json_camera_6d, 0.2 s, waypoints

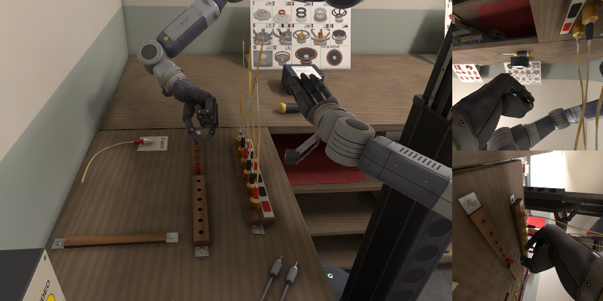R -57 -34 807, 7 95 -31, 99 -4 10, 4, tips 16 33 123, 16 60 124, 6 44 74, -10 40 65, -21 39 59. L 153 -153 771, -44 -82 37, -37 -21 -91, 0, tips 15 -41 123, 22 -51 126, 4 -50 125, -12 -51 122, -27 -53 109. Base. Camera 493, 3 -83 -56
{"right": {"position": [-0.057, -0.034, 0.807], "rotation": [-0.085, 0.313, 0.946, 0.994, -0.036, 0.101], "gripper": 0.004, "thumb": [0.016, 0.033, 0.123], "index": [0.016, 0.060, 0.124], "middle": [0.006, 0.044, 0.074], "ring": [-0.010, 0.040, 0.065], "little": [-0.021, 0.039, 0.059]}, "left": {"position": [0.153, -0.153, 0.771], "rotation": [-0.818, 0.536, 0.211, -0.369, -0.206, -0.906], "gripper": 0.000, "thumb": [0.015, -0.041, 0.123], "index": [0.022, -0.051, 0.126], "middle": [0.004, -0.050, 0.125], "ring": [-0.012, -0.051, 0.122], "little": [-0.027, -0.053, 0.109]}, "base": [0.000, 0.000, 0.000]}

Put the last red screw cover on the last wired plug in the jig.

{"right": {"position": [-0.064, -0.017, 0.794], "rotation": [-0.118, 0.312, 0.943, 0.989, -0.053, 0.141], "gripper": 0.004, "thumb": [0.016, 0.036, 0.122], "index": [0.016, 0.059, 0.123], "middle": [0.006, 0.044, 0.074], "ring": [-0.010, 0.040, 0.065], "little": [-0.021, 0.039, 0.059]}, "left": {"position": [0.153, -0.153, 0.772], "rotation": [-0.817, 0.536, 0.212, -0.369, -0.205, -0.906], "gripper": 0.000, "thumb": [0.015, -0.044, 0.123], "index": [0.021, -0.048, 0.125], "middle": [0.005, -0.049, 0.124], "ring": [-0.012, -0.051, 0.122], "little": [-0.027, -0.053, 0.109]}, "base": [0.000, 0.000, 0.000]}
